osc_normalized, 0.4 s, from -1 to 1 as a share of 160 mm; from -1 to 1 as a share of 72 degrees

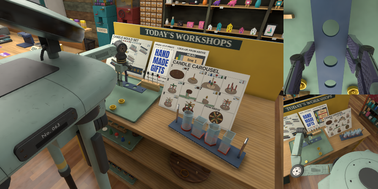R 694 160 80, 0 0 -100, -100 8 0, 57. Base. Camera -120 -442 652, 72 40 -56, 48 -88 -2

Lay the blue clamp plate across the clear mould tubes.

[-0.061, -0.481, 0.344, 0.001, -0.001, -0.017, 0.22, 0.000, 0.000, 0.000]
